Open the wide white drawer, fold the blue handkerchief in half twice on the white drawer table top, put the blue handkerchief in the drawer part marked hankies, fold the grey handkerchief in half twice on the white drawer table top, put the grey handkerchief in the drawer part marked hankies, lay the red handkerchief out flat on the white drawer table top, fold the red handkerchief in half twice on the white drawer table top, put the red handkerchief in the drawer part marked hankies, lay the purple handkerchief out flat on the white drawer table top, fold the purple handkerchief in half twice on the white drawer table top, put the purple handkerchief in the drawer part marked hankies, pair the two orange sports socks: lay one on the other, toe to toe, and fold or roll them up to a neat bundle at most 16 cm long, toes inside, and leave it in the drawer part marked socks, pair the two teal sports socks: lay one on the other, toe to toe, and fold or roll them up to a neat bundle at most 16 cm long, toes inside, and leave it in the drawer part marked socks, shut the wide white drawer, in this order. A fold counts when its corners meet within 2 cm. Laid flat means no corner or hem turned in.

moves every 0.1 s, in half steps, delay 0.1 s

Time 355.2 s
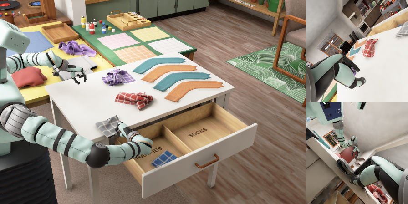C533 R461750564454564561461423551000t513529605i514545606m506536562e449709475 L407724637524597508408526471012t513478604i513443605m505464562e315710667

Rt500508499
Rt501507498i501493498
Rt501513495i502487495m500501498
Rt502519493i504481492m500500497
Rt502520492i504480491
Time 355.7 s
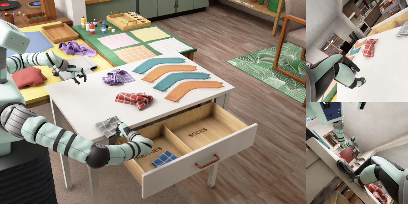C533 R461750564454564561461423551000t512531605i514545606m506536562e449709474 L407724637524597508408526471012t513478604i513443605m505464562e315710667

Rm500500497
hold
R496492498496502498500m500500497
R498476495493504496500
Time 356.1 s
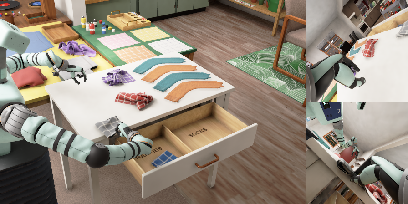C533 R461750564454564561461423551000t512532605i514545606m506537558e449708474 L407724637524597508408526471012t513478604i513443605m505464562e315710667

R503460490490506493500m500500497
R507450486487508491500
R511448483487514491500m500500498
R516452481486522493500m500501498
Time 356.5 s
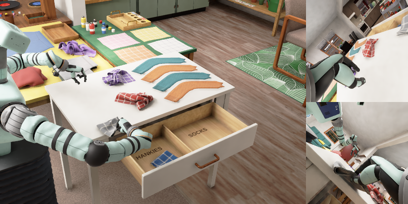C533 R463741562461572558460430560000t512532605i514544606m506537555e448698467 L407724637524597508408526471012t513478604i513443605m505464562e315710667

R521458479487528494500
R525462481487530494500
R526470484487530494500
R526478488487530494500
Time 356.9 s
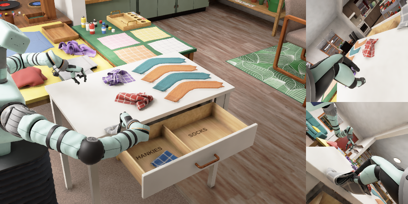C533 R468733559475579556469438572000t512532605i514544606m506538553e446690460 L407724637524597508408526471012t513478604i513443605m505464562e315710667

R525488495489530495500
R525496499492532498500
R525502504493534501500
R527502504494534499500
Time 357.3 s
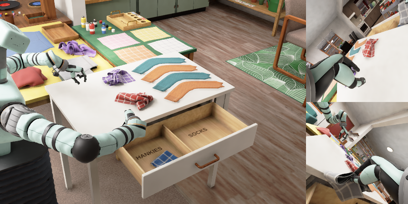C533 R475731557490584554486446583000t512532605i514544606m506538553e443684456 L407724637524597508408526471012t513478604i513443605m505464562e315710667

R529504505494532499500
R530506508494532499500
R530504511494534499500
R530506511494534499500
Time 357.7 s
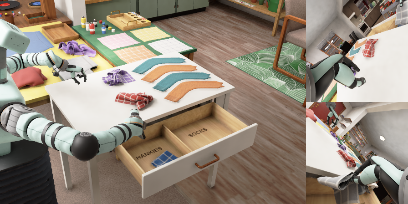C533 R483732559503587550507450586000t512532605i514544606m506538553e443682456 L407724637524597508408526471012t513478604i513443605m505464562e315710667

R530506511494532499500
R530508512493532501500
R530510515493534501500
R531514518496534500500
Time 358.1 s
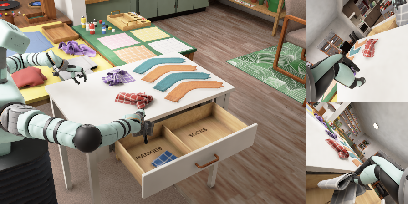C533 R491733562514589544529454584000t512532605i514544606m506538553e445676461 L407724637524597509408526471012t513478604i513443605m505464562e315710667

R532520521496534500500
R530526524496534500500
R531528527496534500500
R530532529496534500500
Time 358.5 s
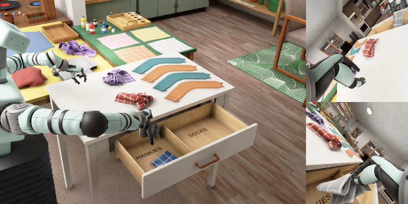C533 R499738566523590537550457575000t512532605i514544606m506538553e449670472 L407724637524597509408526471012t513478604i513443605m505464562e315710667

R525528526496530500500
R517522520496522500500
R507514513497514501500
hold
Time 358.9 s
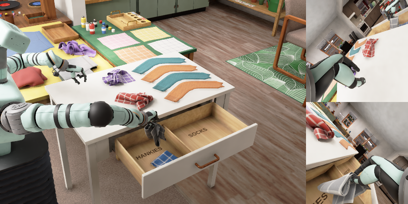C533 R506744572529591529566459564000t512532605i514544606m506538553e452670485 L408724637524597508408526471012t513478604i513443605m505464562e315710667

hold
hold
hold
hold
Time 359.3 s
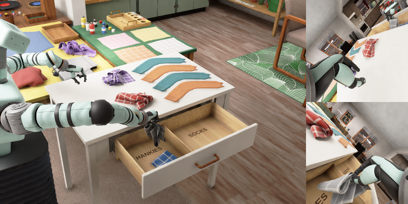C533 R506744572530591528567460562000t512532605i514544606m506538553e452670487 L407724637524597508408526471012t513478604i513443605m505464562e315710667

hold
hold
hold
hold
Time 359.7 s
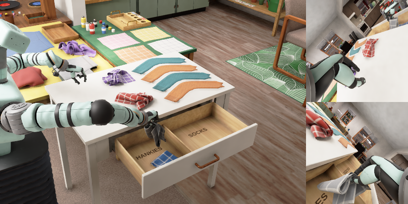C533 R506744572530591527567460562000t512532605i514544606m506538553e452670487 L407724637524597508408526471012t513478604i513443605m505464562e315710667

hold
hold
hold
hold
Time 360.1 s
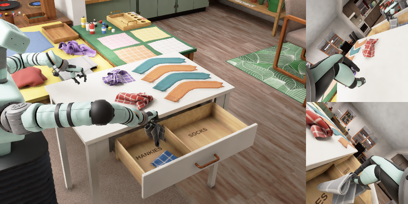C533 R506744572530591527567460562000t512532605i514544606m506538553e452670487 L407724637524597508408526471012t513478604i513443605m505464562e315710667

hold
R490502493496502504500
R479502488493504510500e500484540
R470504485492506516500
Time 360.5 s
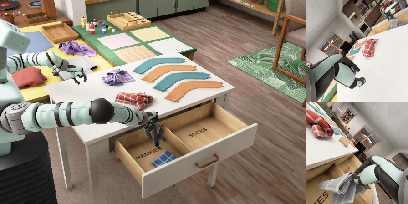C533 R505745572528593525569463562000t512532605i514544606m506538553e452669488 L408724637524597508408526471012t513478604i513443605m505464562e315710667

R467506481488508521500
R465508480487508522500e493474546
R465510480486508524500e496482545
R466514483486506524500e494478557
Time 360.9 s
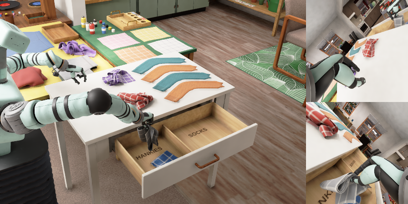C533 R498746568514598517577478561000t512532605i514544606m506538553e450660491 L407724637524597508408526471012t513478604i513443605m505464562e315710667

R464516482485506526500e489472571
R459520479483508530500e486472582
R459528479482508531500e491488576
R470524488486506529500e500508558
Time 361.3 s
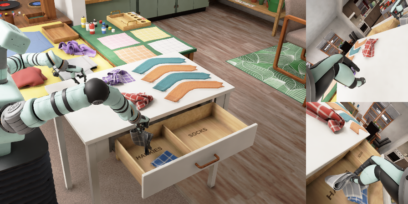C533 R490749564495600505582501558000t511532605i514544606m506538553e448654497 L407724637524597508408526471012t513478604i513443605m505464562e315711667

R478530491487504527500e509530545
R484534496491500522500e524562514
R493538501496498518500e534590486
R501542498496498513500e533598487
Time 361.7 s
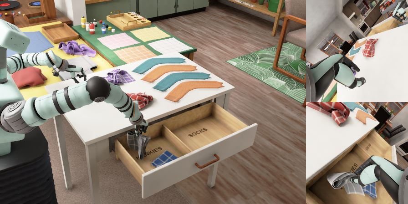C533 R487756564476597498580521556000t511532605i514544606m506538553e448655503 L407724637524597508408526471012t513478604i513443605m505464562e315710667

R504540500496500512500e522584504
R506538505498500508500e517578524
R507536508498500504500
R511534510496500503500
